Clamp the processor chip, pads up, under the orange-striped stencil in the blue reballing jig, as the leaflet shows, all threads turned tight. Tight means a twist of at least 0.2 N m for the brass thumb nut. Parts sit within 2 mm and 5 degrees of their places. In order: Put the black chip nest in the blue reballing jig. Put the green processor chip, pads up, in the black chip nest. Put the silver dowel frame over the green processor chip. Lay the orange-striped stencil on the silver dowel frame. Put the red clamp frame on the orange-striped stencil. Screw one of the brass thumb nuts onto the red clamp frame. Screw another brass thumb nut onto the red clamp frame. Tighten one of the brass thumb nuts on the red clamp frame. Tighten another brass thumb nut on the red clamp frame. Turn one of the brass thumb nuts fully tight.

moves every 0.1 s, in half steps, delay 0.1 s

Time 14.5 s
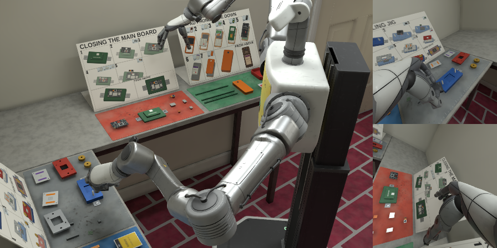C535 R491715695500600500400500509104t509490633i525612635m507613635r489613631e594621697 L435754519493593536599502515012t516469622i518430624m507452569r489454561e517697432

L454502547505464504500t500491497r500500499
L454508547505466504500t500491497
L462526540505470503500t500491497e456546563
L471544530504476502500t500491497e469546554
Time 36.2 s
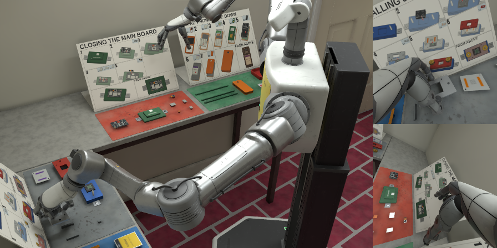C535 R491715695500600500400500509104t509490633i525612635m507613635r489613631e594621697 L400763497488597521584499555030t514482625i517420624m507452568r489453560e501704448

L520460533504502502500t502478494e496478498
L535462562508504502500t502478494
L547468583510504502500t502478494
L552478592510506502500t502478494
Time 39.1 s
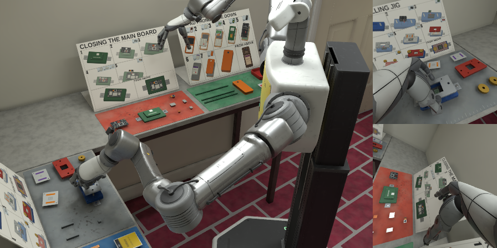C535 R491715696500600500400500509104t509490633i525612635m507613635r489613631e594621697 L420764533484593533587497550030t514481624i517419625m507452568r489453560e499712454

L501510498
L502510496
L501510498
L503508499
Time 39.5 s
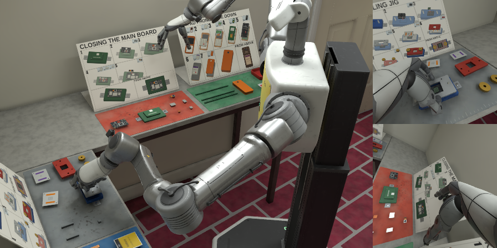C535 R491715696500600500400500509104t509490633i525612635m507613635r489613631e594621697 L420767533484593533587497550030t514481624i517419625m507452568r489453560e500713454

L503508499
L503508499
hold
hold
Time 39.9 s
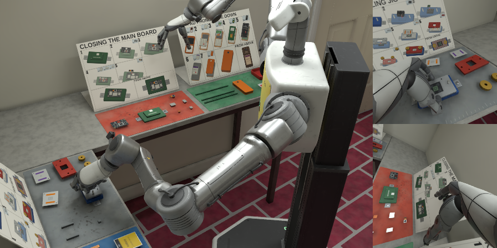C535 R491715696500600500400500509104t509490633i525612635m507613635r489613631e594621697 L420769533484593533587497550030t514481624i517419625m507452568r489453560e500715454

L501500498
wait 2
Lt503484496i502515495
Lt501494499i500505499
Lt500501500i500500501
Lt500501501i500499501
Lt500501502i500498502
Lt500502502i500498502
Lt499503502i500497503
Lt499504502i500498503
Li500498502
L503498499t500500501i500500501
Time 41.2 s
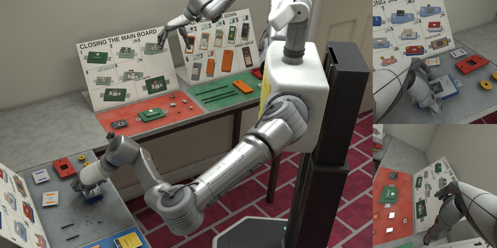C535 R491715696500600500400500509104t509490633i525612635m507613635r489613631e594621697 L420769533484593533587497550036t513486627i517415629m507452568r489453560e500715454

Li500501500
Li500501499
L503496499
L501492498
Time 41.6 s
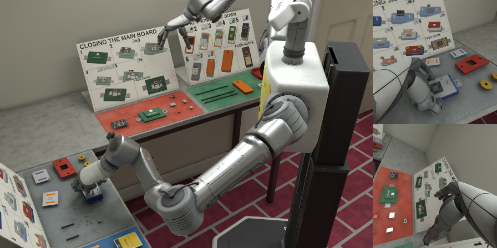C535 R491715696500600500400500509104t509490633i525612635m507613635r489613631e594621697 L420769533484593533587497550036t513486628i517415629m507452568r489453560e500715454

L501488498
L503476499i500499500m500501502r500501502
L500462500t500499498i499498498m499501512r500503511e493474497
L491438496497504501500t501496494i499502495
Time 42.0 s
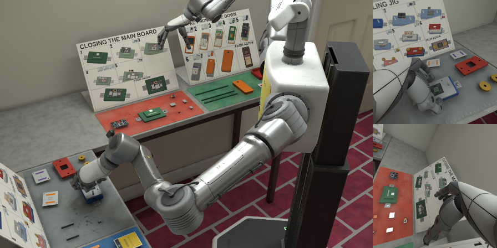C535 R491715696500600500400500509104t509490633i525612635m507613635r489613631e594621697 L420766533484593533587497550035t513486628i517415628m507453569r489454562e500714454

L476426489496508500500t501496496i499500498
L447442480490516498500t500495500i500505500m500500501r500500501
L417472470485522495500t499502502i500501499m500500501r500500501
L399496467483528494500t500500498e466466535
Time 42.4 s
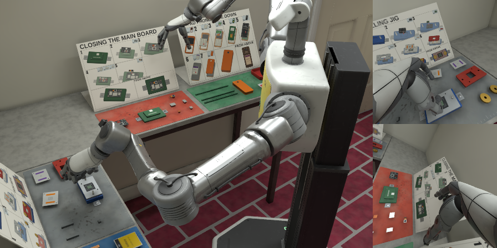C535 R491715696500600500400500509104t509490633i525612635m507613635r489613631e594621698 L412754530487595529590499543029t514481625i516418626m506453579r489456571e497705454

L400512465482528496500t500496500i501504499m500500499r500500499e465474543
L411524468484526497500t500500499i500499499m501500500r500501500
L428534474488522497500t500498499i500502499r500501500
L459538483494512499500t500501498i500497499m500500501r500500501
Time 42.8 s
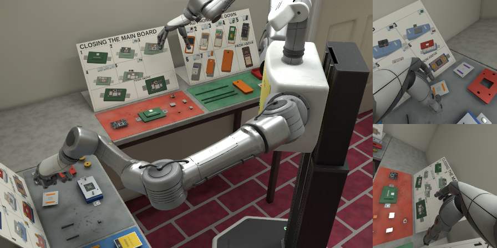C535 R491715696500600500400500509104t509490633i525612635m507613635r489613631e594621697 L393758524496598520597499525028t514480624i517419624m507453579r489457571e490700462

L485534493
L502526496i500498500
L503514499499500502500
L503506499
